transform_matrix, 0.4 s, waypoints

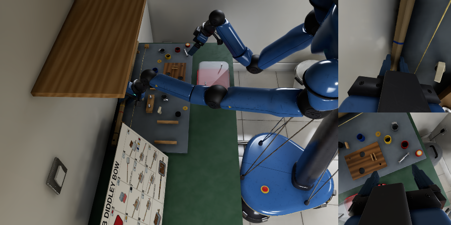R 620 -237 109, 51 -1 -86, 0 -100 1, 94. L 871 149 36, 63 15 -76, -74 -17 -65, 23. Base. Camera 299 914 1142, 24 -55 -80, -95 -31 -8
right matrix: 0.860 0.000 0.510 0.620 0.004 -1.000 -0.007 -0.237 0.510 0.008 -0.860 0.109; gripper: 0.094
left matrix: 0.227 -0.739 0.634 0.871 -0.974 -0.168 0.153 0.149 -0.007 -0.652 -0.758 0.036; gripper: 0.023
base: 0.000 0.000 0.000

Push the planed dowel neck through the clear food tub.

left matrix: 0.227 -0.739 0.635 0.871 -0.974 -0.168 0.153 0.149 -0.007 -0.653 -0.757 0.061; gripper: 0.012
